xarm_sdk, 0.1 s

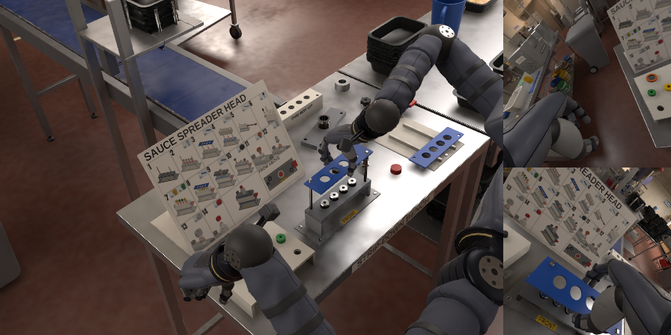R 465 -10 163, 1 -2 -100, 98 -21 1, 52, tips 15 12 124, 23 79 125, 7 79 125, -10 43 56, -22 42 51. L 460 499 248, 0 0 -100, -100 -9 0, 14, tips 15 -26 124, 15 -67 125, 6 -43 75, -10 -40 66, -21 -39 60. Base. Camera 6 916 1070, 47 -59 -66, -83 -55 -9
right.set_servo_cartesian([464.7, -10.2, 163.0, 179.2, 1.2, 78.1])
right.set_gripper_position(458)
right.move_thumb(15.2, 12.0, 124.2)
right.move_index(23.4, 78.7, 125.2)
right.move_middle(6.8, 78.7, 124.8)
right.move_ring(-10.2, 42.7, 56.3)
right.move_little(-21.8, 41.8, 51.3)
left.set_servo_cartesian([459.8, 499.2, 248.5, 180.0, -0.1, -85.0])
left.set_gripper_position(123)
left.move_thumb(15.1, -26.1, 124.0)
left.move_index(15.1, -66.6, 125.0)
left.move_middle(6.3, -43.3, 74.6)
left.move_ring(-9.9, -39.9, 65.9)
left.move_little(-21.0, -39.1, 59.5)
base.move(0.0, 0.0, 0.0)

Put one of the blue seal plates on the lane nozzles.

right.set_servo_cartesian([464.3, -10.3, 160.6, 179.0, 1.1, 78.1])
right.set_gripper_position(325)
right.move_thumb(15.5, 22.9, 123.3)
right.move_index(23.0, 73.1, 124.4)
right.move_middle(6.7, 73.5, 123.8)
right.move_ring(-10.6, 42.1, 55.6)
right.move_little(-21.4, 41.8, 51.4)
left.set_servo_cartesian([459.6, 499.1, 248.6, 180.0, -0.1, -85.0])
left.set_gripper_position(122)
left.move_thumb(15.4, -26.6, 123.8)
left.move_index(14.9, -67.1, 125.0)
left.move_middle(6.3, -43.3, 74.7)
left.move_ring(-9.9, -39.8, 65.6)
left.move_little(-21.6, -39.2, 59.3)
base.move(-0.2, 0.0, 0.0)
